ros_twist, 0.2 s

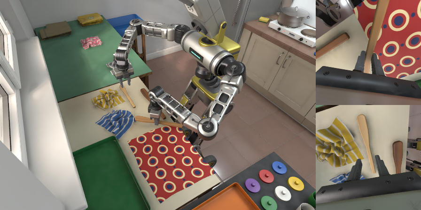R 436 -239 104, 0 0 -100, -100 1 0, 37. L 388 83 54, -1 0 -100, 67 75 0, 18. Base. Camera 734 707 919, -34 -61 -72, -87 49 0

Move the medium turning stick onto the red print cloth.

right_twist: {linear: {x: 0.000, y: 0.000, z: 0.000}, angular: {x: 0.00, y: 0.00, z: 0.00}}
right_gripper: {position: 0.037}
left_twist: {linear: {x: 0.015, y: 0.160, z: 0.003}, angular: {x: -0.02, y: 0.00, z: 0.69}}
left_gripper: {position: 0.000}
cmd_vel: {linear: {x: 0.000, y: 0.000}, angular: {z: 0.00}}
